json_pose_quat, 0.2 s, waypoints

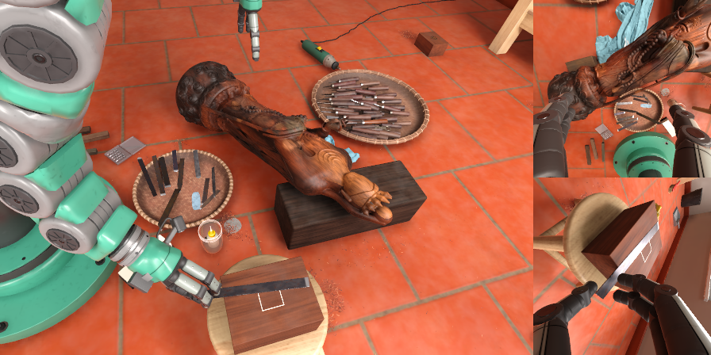R 511 -380 334, 63 -41 -66, 55 -36 75, 24, tips 0 -43 146, 12 2 143, -12 -5 140. L 707 233 457, 0 0 -100, 0 -100 0, 126, tips 0 75 145, 12 -74 147, -12 -74 147. Camera 542 -563 879, 18 60 -78, 97 -23 5
{"right": {"position": [0.511, -0.380, 0.334], "rotation": [0.364, 0.800, 0.434, 0.197], "gripper": 0.024, "thumb": [0.000, -0.043, 0.146], "index": [0.012, 0.002, 0.143], "middle": [-0.012, -0.005, 0.140]}, "left": {"position": [0.707, 0.233, 0.457], "rotation": [0.000, -1.000, 0.000, 0.000], "gripper": 0.126, "thumb": [0.000, 0.075, 0.145], "index": [0.012, -0.074, 0.147], "middle": [-0.012, -0.074, 0.147]}}

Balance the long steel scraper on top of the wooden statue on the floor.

{"right": {"position": [0.513, -0.379, 0.333], "rotation": [0.364, 0.800, 0.435, 0.197], "gripper": 0.022, "thumb": [0.000, -0.042, 0.146], "index": [0.012, 0.001, 0.142], "middle": [-0.012, -0.007, 0.139]}}
